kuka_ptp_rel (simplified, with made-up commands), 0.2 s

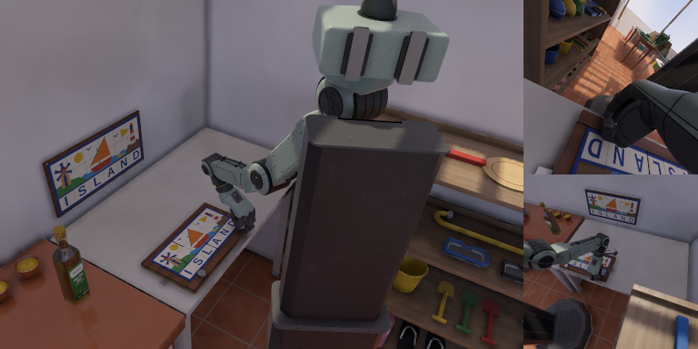R joints -36 28 42 -11 -105 164, 452 203 46, 1 -1 -100, -61 -80 0, 19, tips 19 36 149, 31 74 150, 8 75 150, -14 52 67. Torso joints 835. Base. Camera -720 222 1145, 81 -5 -59, -1 -100 8

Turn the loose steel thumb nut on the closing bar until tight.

PTP_REL {A1 0.62, A2 1.11, A3 -2.17, A4 1.37, A5 0.56, A6 1.59}
GRIP(19.7)
SET_thumb({thumb_x 0.0, thumb_y -1.5, thumb_z 0.0})
SET_index({index_x 0.0, index_y 1.1, index_z 0.0})
SET_middle({middle_x 0.0, middle_y 1.1, middle_z 0.0})
